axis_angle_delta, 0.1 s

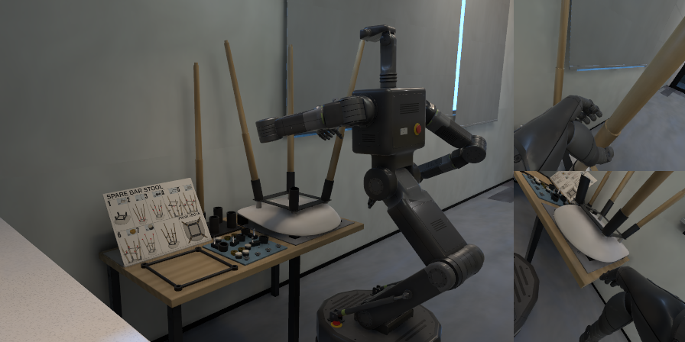R 189 -302 628, 15 9 -98, 85 49 17, 96, tips 15 -12 123, 21 106 124, 4 106 125, -13 107 122, -28 104 102. L 358 -139 993, -21 -73 -65, -94 34 -7, 58, tips 15 -10 124, 21 -83 125, 4 -83 125, -13 -84 122, -28 -86 109. Base. Camera -926 1567 1266, 72 -66 -21, -68 -73 0

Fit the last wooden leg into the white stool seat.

right position: 0.0 0.1 0.0; rotation: -0.99 -0.13 -0.04 0.1; thumb: 0.0 0.0 0.0; index: 0.0 0.0 0.0; ring: 0.0 0.0 0.0
left position: 1.6 4.0 1.4; rotation: -0.10 0.12 0.99 1.8; gripper: 5.9; thumb: 0.0 0.0 0.0; index: 0.1 0.0 0.0; middle: 0.0 0.0 0.0; ring: 0.0 0.1 0.0; little: 0.0 0.0 -0.1
base: 0.0 0.0 0.0
